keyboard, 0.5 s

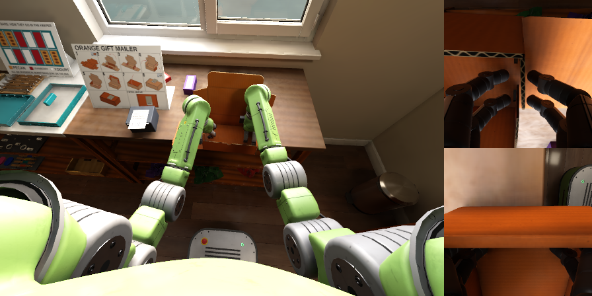R 127 680 473, 0 100 0, -10 0 -100, 84, tips 18 -50 146, 18 50 146, -18 51 147, -18 -50 146. L -80 668 486, 3 95 30, -100 0 10, 22, tips 18 19 146, 18 -19 146, -18 -17 146, -18 20 146. Base. Head 4 59. Camera 697, 0 86 51, 100 0 0

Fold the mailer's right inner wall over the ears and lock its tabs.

R> d2 f8 x1 L> r2 s1 z11 index 0 1 1 ring 0 -2 0
